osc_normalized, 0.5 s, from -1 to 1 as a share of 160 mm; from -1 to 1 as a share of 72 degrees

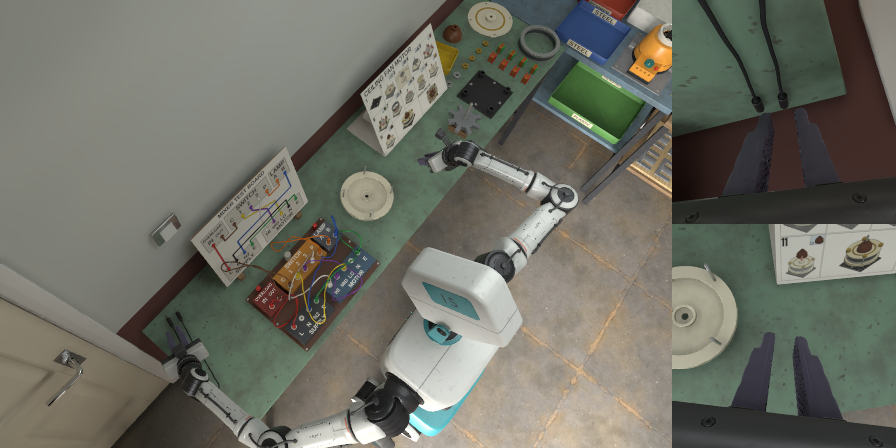R 434 -533 191, 48 -13 -87, -26 -97 0, 20. L 698 433 57, 75 -23 -62, 29 96 0, 23. Base. Camera 137 431 1825, 21 -33 -92, -77 -63 5

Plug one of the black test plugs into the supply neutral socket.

[0.000, 0.000, 0.000, 0.000, 0.000, 0.000, 0.68, 0.260, -0.077, -0.177, 0.006, -0.007, 0.000, 0.63, 0.000, 0.000, 0.000]
